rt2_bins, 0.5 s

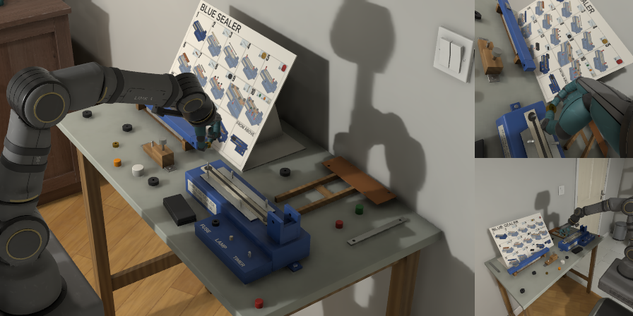R 526 86 116, 0 0 -100, 86 51 0, 5, tips 15 26 90, 15 49 92, 6 38 53. Base. Camera -208 -1176 1018, 45 71 -54, 84 -54 0

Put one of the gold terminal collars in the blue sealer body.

0 129 129 100 128 128 128 255 128 128 128 128 128 128 128 128 128 128 128 128
